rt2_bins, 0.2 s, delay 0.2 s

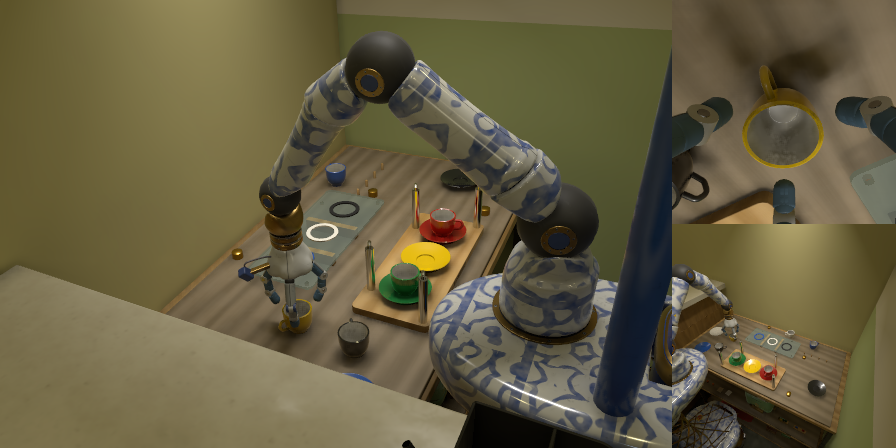R 517 32 78, 0 0 -100, 46 -89 0, 79, tips 0 -48 146, 41 24 146, -41 24 146. Base. Camera -23 793 839, 42 -74 -53, -89 -45 -7

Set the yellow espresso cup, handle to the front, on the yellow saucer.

0 128 128 125 128 128 128 163 128 133 128 124 126 128 132 125 128 128 128 128
